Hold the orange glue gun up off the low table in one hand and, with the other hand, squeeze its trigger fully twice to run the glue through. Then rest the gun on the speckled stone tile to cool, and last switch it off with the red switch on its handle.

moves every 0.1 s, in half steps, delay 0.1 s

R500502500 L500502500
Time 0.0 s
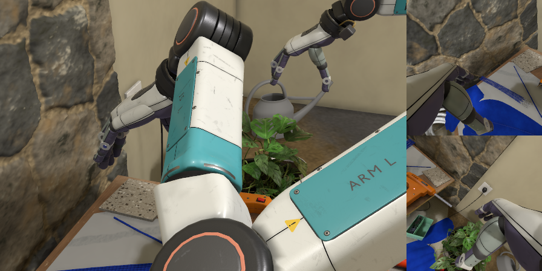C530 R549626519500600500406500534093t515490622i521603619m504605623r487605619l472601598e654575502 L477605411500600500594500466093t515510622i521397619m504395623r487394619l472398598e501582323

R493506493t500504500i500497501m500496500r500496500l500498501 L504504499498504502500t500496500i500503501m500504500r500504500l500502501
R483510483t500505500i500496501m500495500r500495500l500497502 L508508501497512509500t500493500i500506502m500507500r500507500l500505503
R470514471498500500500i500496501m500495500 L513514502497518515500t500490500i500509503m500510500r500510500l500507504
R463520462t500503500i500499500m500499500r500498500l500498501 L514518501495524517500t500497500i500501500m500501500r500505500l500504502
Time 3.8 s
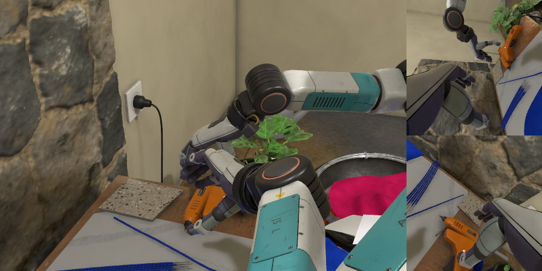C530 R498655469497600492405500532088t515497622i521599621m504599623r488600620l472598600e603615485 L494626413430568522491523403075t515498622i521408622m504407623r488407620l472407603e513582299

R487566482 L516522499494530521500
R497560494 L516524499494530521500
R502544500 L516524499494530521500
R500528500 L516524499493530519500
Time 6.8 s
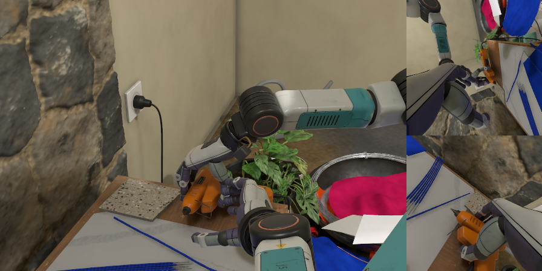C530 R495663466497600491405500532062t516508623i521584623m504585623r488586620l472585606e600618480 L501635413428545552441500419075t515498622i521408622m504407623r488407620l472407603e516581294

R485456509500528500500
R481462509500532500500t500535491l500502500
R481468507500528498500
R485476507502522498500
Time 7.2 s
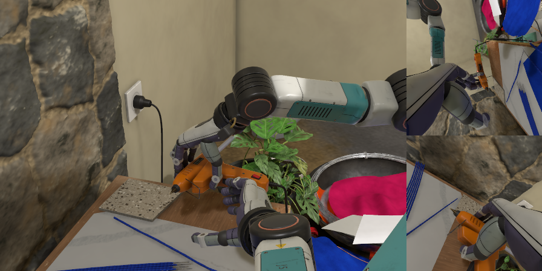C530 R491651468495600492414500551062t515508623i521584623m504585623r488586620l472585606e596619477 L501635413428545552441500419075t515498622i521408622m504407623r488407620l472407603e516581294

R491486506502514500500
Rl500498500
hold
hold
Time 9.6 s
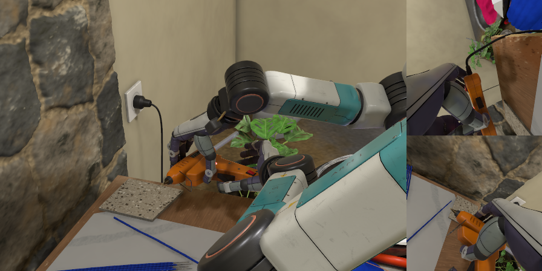C530 R489649469495600492419500559062t515508623i521585623m504586623r488586620l472593603e592619475 L512650466425544549443492419075t515498622i521408622m504407623r488407620l472407603e510601349

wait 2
Rl500498501
hold
L500502498
hold
Rl500498501
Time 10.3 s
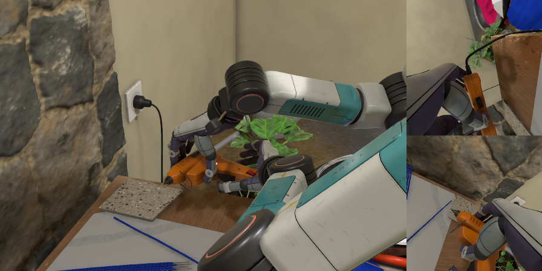C530 R489649469495600492419500559062t516508623i521585623m504586623r488586620l472589604e592619475 L512650466425544549443492419075t515498622i521407622m504407623r488407620l472407603e510601349

hold
Li500501500
Lt500498500m500501500l500501500
Rt500535491l500498501 Lt500495500i500499500m500505500r500504500l501504502
L500502502t500491500m500508500r500508500l501507502
L502502502t500489500m500510500r500510500l500506502
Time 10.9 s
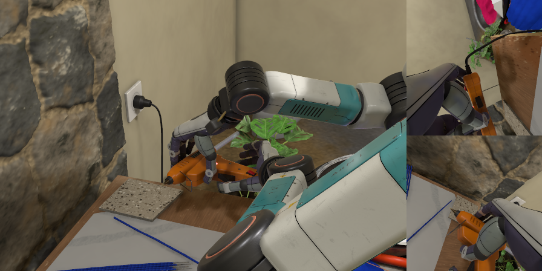C530 R490649469495600492419500559062t516508623i521585623m504586623r488586620l472586605e592619475 L512650466425544549443492418071t515495622i521407622m504410623r488409620l472409604e510601349

L502502502t500491500i500498500m500511500r500511500l500507502
Rl500498500 L503502504t500494500m500511500r500511500l500505502
L503502504t500505500m500512500r500511500l500506502
L503502504t500496499i500506501m500502499r500497500l500499500
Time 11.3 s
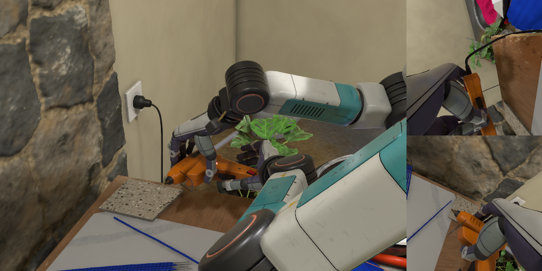C530 R490649469495600492419500558062t515509623i521585623m504586623r488586620l472585606e592619475 L512650466425544549443492419060t515488623i521405622m504421624r488422620l472417606e510602350

Rt500535491l500504499 L503502504t501479496i499514502m500503498l500498500
L503502504t503464491i499520502m500504498
L505502505t503469492m500508498
Lt502470491i500515500m500515497r500502500l500502500
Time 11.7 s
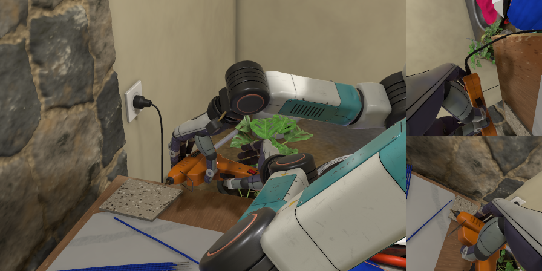C530 R490649469495600492419500559062t514509623i521584623m504586623r488587620l472588605e592619475 L513651467424544549443492418048t516482621i520416623m504422623r488418620l472416606e510602350

L505502503i500514500r500506500l500505501
Lt502472491m501514497l500506501
Lt502472491i500509499m501514497r500506500l500505501
Lt502472490i500510499m501514497r500505500l500505501
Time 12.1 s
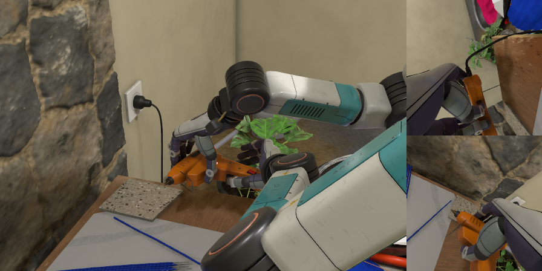C530 R490649469495600492419500559062t514508623i521584623m504586623r488586620l472588604e592619475 L513651467424544549443492418038t516477621i521423624m504426623r488423620l472422607e511602351

Lt503467488i500515497m500520496r500506500l500506501
Rt502535491 Li500515497m501522495r500508500l500508500
hold
hold
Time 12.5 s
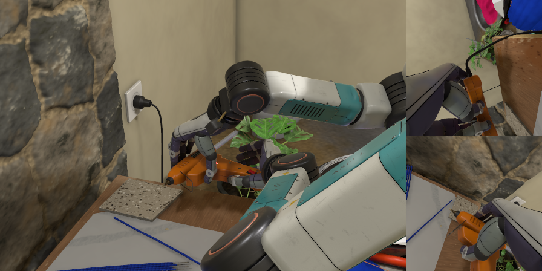C530 R490649469495600492419500559062t514508623i521584623m504586623r488587620l472588604e592619475 L513651468425544549443492418031t515474621i521427623m504428624r488429620l472428608e511602351

hold
L500502498t502475491i500509498m500514495r500501500l500501500
L497502496t500490497i500503499m500506498e490488502
L497502494t500500499i500499500m500499500r500499500l500499500e490488500
L497500494t500501500r500498500e493492495
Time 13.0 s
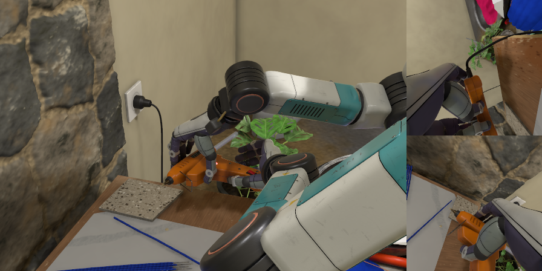C530 R490649469495600492419500559062t515508623i521584623m504586623r488586620l472588604e592619475 L513651467425544549443492419032t515474621i521426623m504428624r488434620l472432607e510601351

L497502494i500502500l500498500
L495502495t501492499i500503500m500503499r500498500l500498500
L495502495t501492498i500502500m500502499r500497500l500496500
L495500495t501494498i500499500m500499498r500492500l501494500
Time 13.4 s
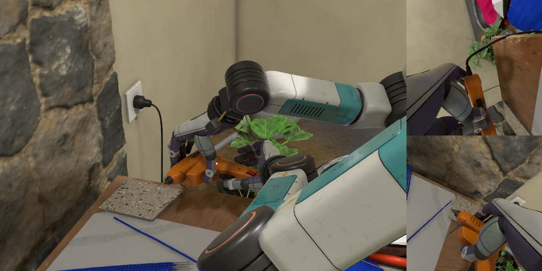C530 R489649469495600492419500558062t515508623i521584623m504586623r488586620l472588604e592619475 L513651466425544549442492419049t515486623i521421623m504422625r488432620l472430607e510601350

Lt501498498i499495500m500495497r500489500l500487499
Lt501502499i499495500m500493497r500488500l500487498
Lt500505499i499491499m500492498r500488500l500488497
Lt500506500i500492499m500495500l500494498
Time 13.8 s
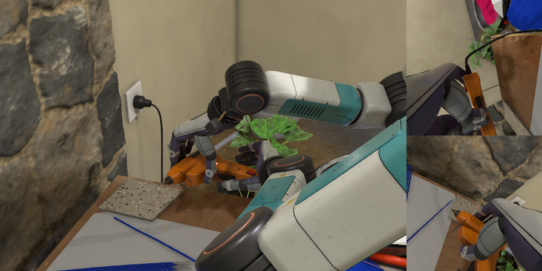C530 R490649469495600492419500559062t515508623i521585623m504586623r488586620l472588604e592619475 L512650466425544549442492419056t515486621i521414623m504417622r488421620l472418606e509601349

Lt500503501i500501501m500502501r500503500l500502501
L502502502t500503501i500506501m500508501r500510500l500508502
Li500505501m500511501
L500502502i500501500m500512500r500509499l500508502
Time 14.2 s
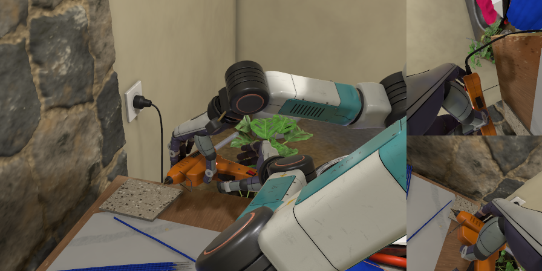C530 R490649469495600492419500559062t516508623i521585623m504586623r488586620l472588604e592619475 L512650466425544549443492419063t515491622i521411623m504415623r488419620l472416606e510601349

L500502502m500512500r500509499l500508501
L503502504t500491499i500504500m500501499r500497500l500499500
L503502504t501478497i500511501m500502499
L503502504t502466492i500518500m500506497
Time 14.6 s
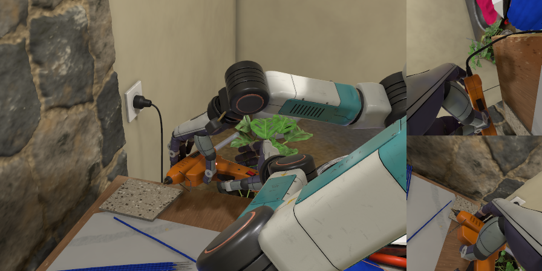C530 R489648469495600492419500559062t516509623i521585623m504586623r488586620l472588604e592619475 L513650466425544549442492419058t515492622i521413623m504424624r488428619l472425608e510601350

L505502505t502469492i500517499m500513496
L505502505t502469491i500517498m500516496r500501500
L505502503t502471491i500515498m500516496r500504500l500504501
Lt502469490i500517497m500519495r500508500l500507501
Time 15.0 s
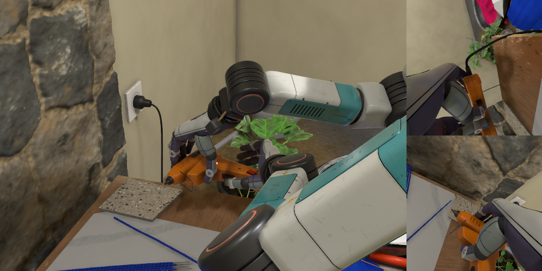C530 R490649469495600492419500559062t515509623i521585623m504586623r488586620l472588604e592619475 L513651467424544549443492418041t516480621i521423623m504425622r488422620l472420607e510601351

L504502501i500517497r500508500l500508501
Lt502471491i499517497m501518496r500506500l501506500
hold
hold
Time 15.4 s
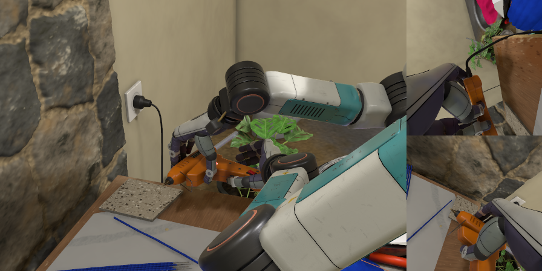C530 R490649469495600492419500559062t515509623i521585623m504586623r488586620l472588604e592619475 L513651467424544549443492418034t516476621i521427623m503428622r488430620l472427608e510601351

hold
hold
L500502498t501483495i500508499m500509497
L498502498t500497500i500501500m500502500
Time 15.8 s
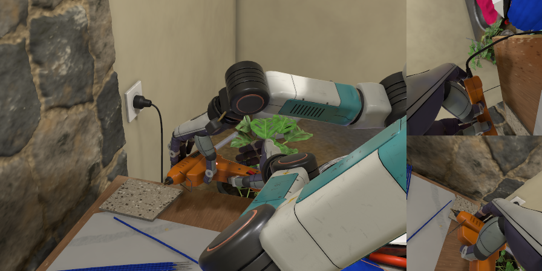C530 R490649469495600492419500559062t516509623i521585623m504586623r488586620l472588604e592619475 L513651467425544549443492418031t516475621i520429623m504430623r488431620l473430607e510601351

L497500496t500501500i500499500m500499500r500499500
L497500494l500499500
L495502495t500494499i500502500m500502499r500498500l500498500
L495502495r500498500l500497500
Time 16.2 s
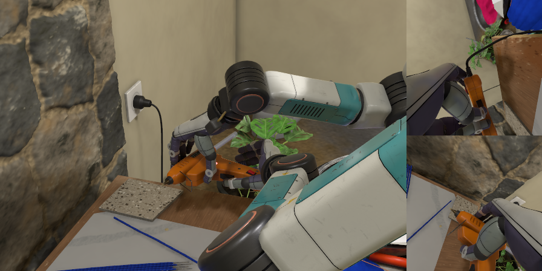C530 R490649469495600492419500559062t515509623i521585623m504586623r488586620l472588604e592619475 L513650467424544549443492418047t515486622i520423623m504424624r488431620l473430607e510601350

L495502495t501494499i500501500m500501499r500495500l500497500
L499500492t501497498i500498499m501496498r500490500l500492499
L517488483t501500499i500493500m501493498r500488500l500489498
R496500503 L542476472t500505499i500493500m500490498r500487500l500488498
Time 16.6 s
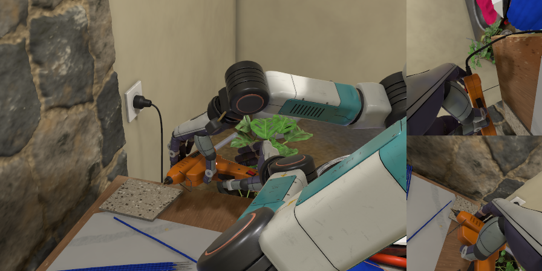C530 R489649469495600492419500559062t516509623i521585623m504586623r488586620l472588604e592619475 L512650466425544549443492419052t515487622i521419623m504420624r488425620l473425607e510601349

R476502512502500500500 L563464456t500509499i500491499m500488499r500487499l500489497
R455508520 L560456440i500491498m500492500l500492498e492490457
R434510530504500497500 L535458423t500505500i500496499m500497500l499495498e487478437
R420512539504500497500 L504466408t500502501i500501500m500501501e487468415
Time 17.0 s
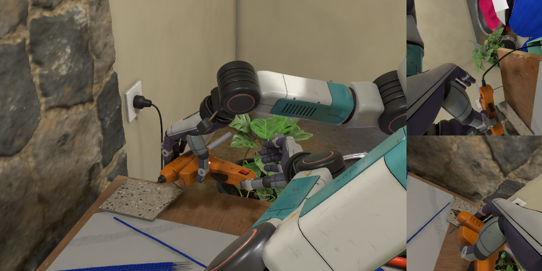C530 R485649471495600493419500559062t516509623i521585623m504586623r488586620l472588604e587618475 L523643456425544549442492419071t515494621i521408622m504408622r488410619l473411604e509600342

R414512540504500497500 L480472400
R414516540 L471476406
R421524537502500498500 L472480424
R433536532 L480486445
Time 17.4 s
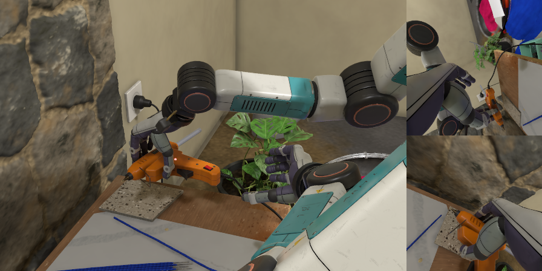C530 R467653480498600495419501559062t516509623i521585623m504586623r488586620l472588604e571613474 L520636436425544549442493419072t515496622i521409622m504408623r488408619l472409604e508593321

R451550523502500500500t499535491m500488499 L489494472
R470558514 L496500491
R485550507
R492536503
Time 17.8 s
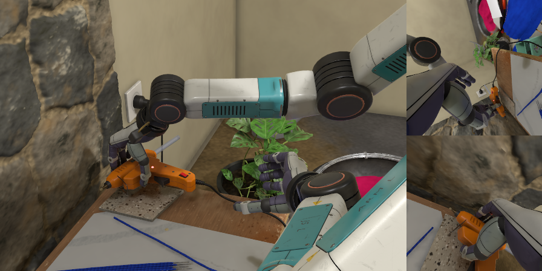C530 R456663486499600495419502559062t515509623i521585623m504586623r488586620l472588604e559607470 L517634428425544549442493419072t515496622i521409622m504409623r488408619l472409604e509589312

R498524500
R500516500
R500506502502500502500
hold
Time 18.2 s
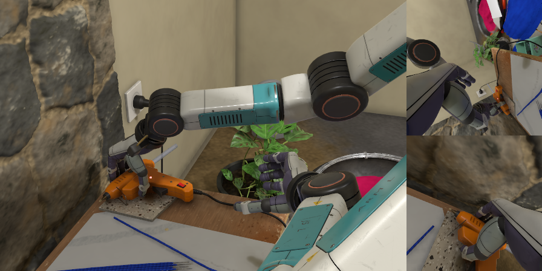C530 R455668486498600495419502559062t515509623i521585623m504586623r488587620l472588604e557606468 L517634428425544549443492419072t515496622i521409622m504409623r488408619l472409604e509589313

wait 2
R502504500t500526496i499485500m500490499r500497500
Rt500509499i500495500m500497500r500499500
Rt500499500i500501500m500501500r500501500
R500504500l500501500
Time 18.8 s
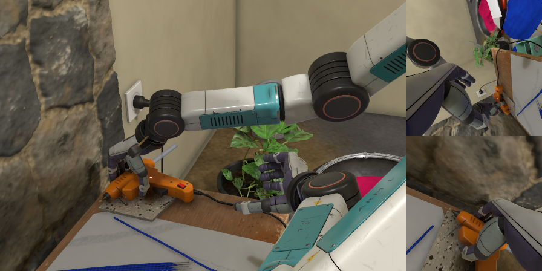C530 R455668486498600496419501559063t515508623i521585623m504586623r488587620l472588604e557607468 L517634428425544549443492419072t515496622i521409622m504409623r488408619l472409604e509589313

Ri500501500m500501500r500501500
Rt499500500m500501500r500502500l500502499
Rt500498500i500502500m500503500r500504500l500503499
Rt500494500i500507499m500506500r500507500l500506498 L500502500
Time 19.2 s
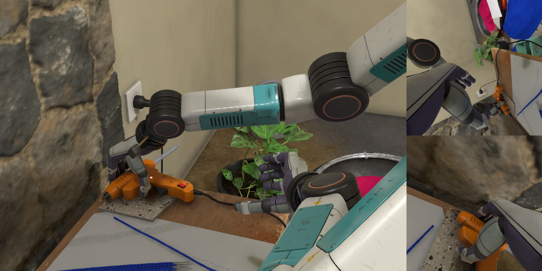C530 R455669486498600496419501559067t515506623i521587623m504588624r488589620l472590604e557607468 L517634428425544549443492419072t515496622i521409622m504409623r488408619l472409604e509589313

Rt500493499i500509498m500506499r500507500l500506497
Rt500496500i500506499r500504500
Rt500499500i500501500l500502499
Rt500501500r500499500l499500500
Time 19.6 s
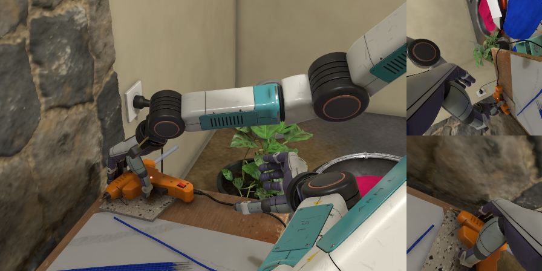C530 R455669486498600496419501559080t515499622i521595622m504594623r488595620l472596601e557607468 L517634428425544549443492419072t515496622i521409622m504409623r488408619l472409604e509589313

R500498500l500498501
R500488500
R500472500
R502446500
R514430498e521502529
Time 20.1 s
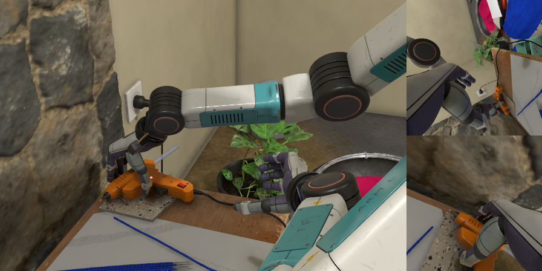C530 R455666486498600496419501559079t515501622i521594622m504594623r488594620l472594602e558607469 L517634428425544549443492419072t515496622i521409622m504409623r488408619l472409604e509589313

R547444490502500502500
R582472483507500503500
R602494480509500504500
R604502479509500504500
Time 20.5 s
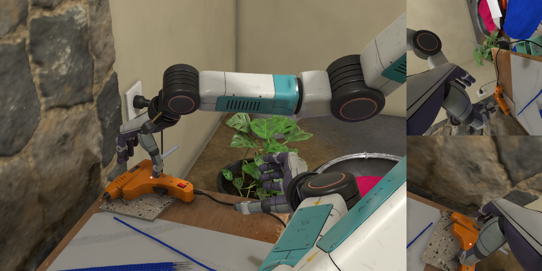C530 R464654484497600499419498559079t515501622i521594622m504594623r488594620l472594602e569612474 L517634428425544549443492419072t515496622i521409622m504409623r488408619l472409604e509589313

R588504482507498503500
R563504487504498501500e561510513
R533504494e530502511
R512504498500500500500
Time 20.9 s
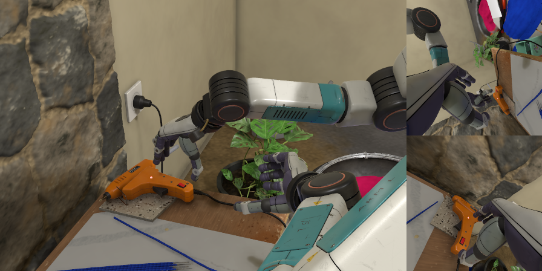C530 R483654480493600504419492558079t515501622i521594622m504594623r488594620l472594602e588617477 L517634428425544549443492419072t515496622i521409622m504409623r488408619l472409604e509589313

hold
hold
Rt501501500
Rt517507502i500507498m500504500r500501499
Rt544533496i502524490m500514499r499509498l499502499
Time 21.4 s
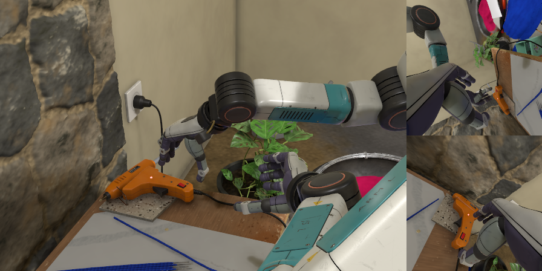C530 R484654480493600504419492558079t515501622i521594622m504594623r488594620l472594602e589618477 L517634428425544549443492419072t515496622i521409622m504409623r488408619l472409604e509589313

Rt556560480i504537480m500536491r498520494l495509495
Rt539578461i505538472m500543483r496534485l492516490
Rt500577454m501535481r496534480l490521484
Ri502511488l492518483
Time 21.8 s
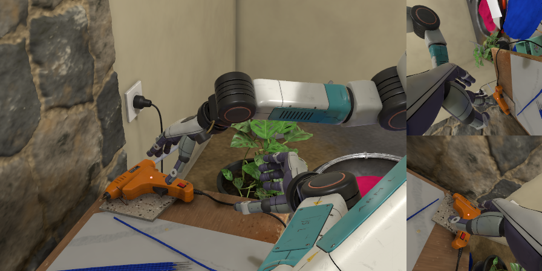C530 R484654480494600504419492558060t574553607i525629604m504626616r486614614l468603598e589618477 L517634428425544549443492419072t515496622i521409622m504409623r488408619l472409604e509589313

Rt483523485i500501499m500510491r499511490l496508492
Rt496500503i497491510m499500500r499505495
Rt497486511i491463526m499471517r500485511l500494506
Rt489472514i491433528m500416514r503437520l504466518
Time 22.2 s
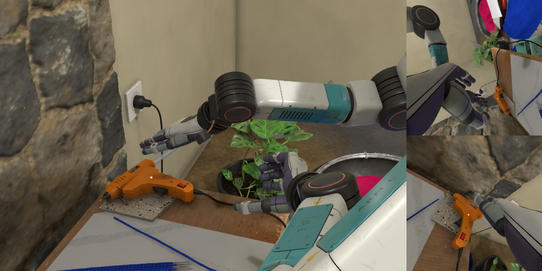C530 R484654480493600504419492558025t559602575i526637596m504646601r483638597l461618584e589618477 L517634428425544549443492419072t515496622i521409622m504409623r488408619l472409604e509589313

Rt475461508i495423516m502401488r506407500l513432509
Rt467458496i499448503m503423469r508414473l517427487
Rt475468492l512447474
Rt486483493r500483479
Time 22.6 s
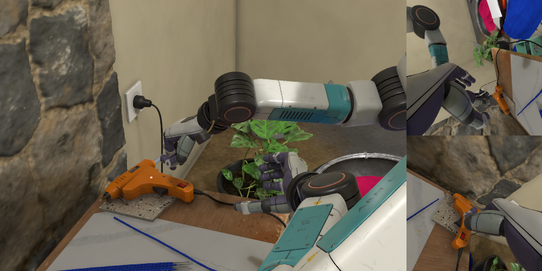C530 R484654480494600504419492558000t537565587i517560622m505547603r490550605l472556598e589618477 L517634428425544549443492419072t515496622i521409622m504409623r488408619l472409604e509589313

Ri500497499m500497494r502495492
R500504500t498498499r501497493l503498493
R499514504t498498499r501498494
R499524506i501497499l501499495
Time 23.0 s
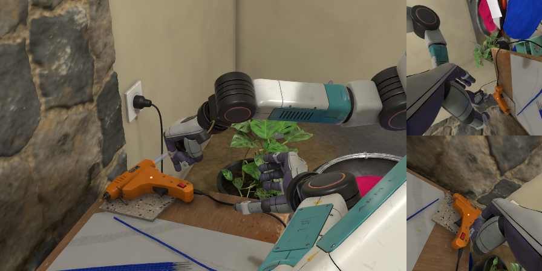C530 R484654480493600504419492558000t523547581i517553620m506537588r491532583l479533575e589618477 L517634428425544549443492419072t515496622i521409622m504409623r488408619l472409604e509589313

R499532506i501497499
R499534504i501497499r500500499
R500530502i500497499
R500524500
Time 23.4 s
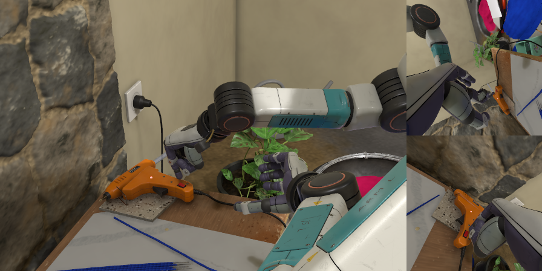C530 R484660481494600504419492558000t522546580i518550619m506536587r491531579l480532571e589618476 L517634428425544549443492419072t515496622i521409622m504409623r488408619l472409604e509589313

R500520500
R502518500
R502520500
R502520500
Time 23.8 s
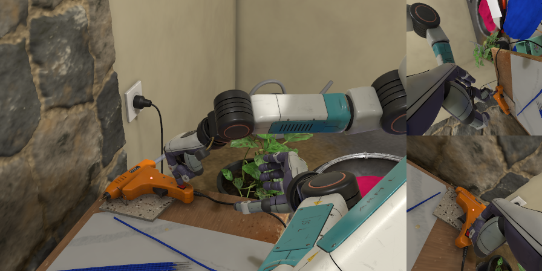C530 R484664482493600505419492558000t522546580i518548619m506536587r491531578l480532571e590619475 L517634428425544549443492419072t515496622i521409622m504409623r488408619l472409604e509589313

hold
hold
R506498497
R506478497i500502501
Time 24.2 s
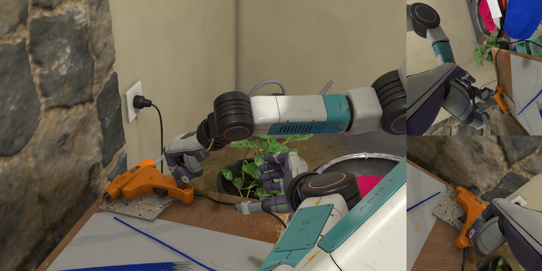C530 R483664482493600505419491558000t522546580i518547618m506536587r491531578l480532571e589619475 L517634428425544549443492419072t515496622i521409622m504409623r488408619l472409604e509589313

R508450499i500501500
R512430500i500502501e504488524
R526426499e513488528
R538430497i500499500e521490527
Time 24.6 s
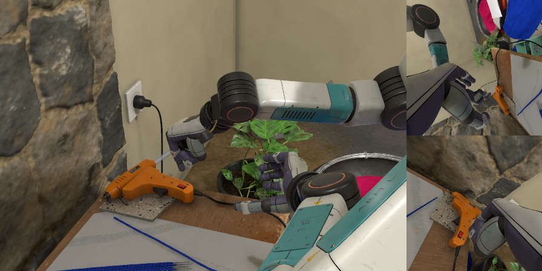C530 R486652481493600505419492558000t522546580i518550619m506536587r491531578l480532570e591618478 L517634428425544549443492419072t515496622i521409622m504409623r488408619l472409604e509589313

R538444499i500499500
R528460499
R514480499
hold
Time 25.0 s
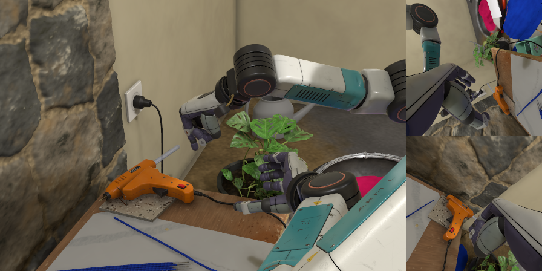C530 R493641481493600504419492558000t522545580i518550619m506536587r491531578l480532570e595616482 L517634428425544549443492419072t515496622i521409622m504409623r488408619l472409604e509589313

hold
hold
hold
hold
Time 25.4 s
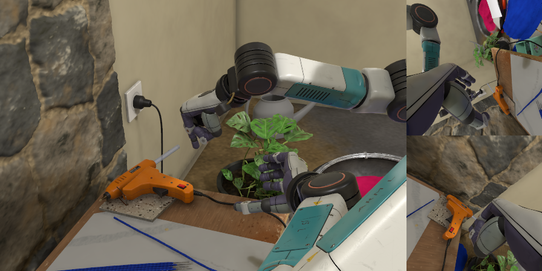C530 R493641481494600504419492558000t522545580i518550619m506536587r491531578l480532570e595616482 L517634428425544549443492419072t515496622i521409622m504409623r488408619l472409604e509589313

hold
hold
hold
hold
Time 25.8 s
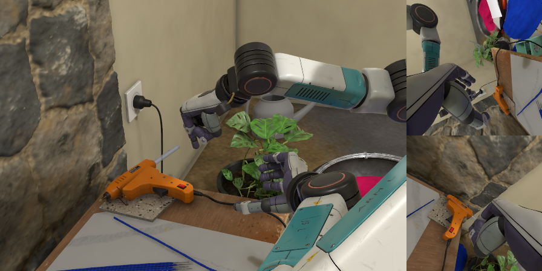C530 R493641481494600504419492558000t522545580i518550619m506536587r491531578l480532570e595616482 L517634428425544549443492419072t515496622i521409622m504409623r488408619l472409604e509589313

done
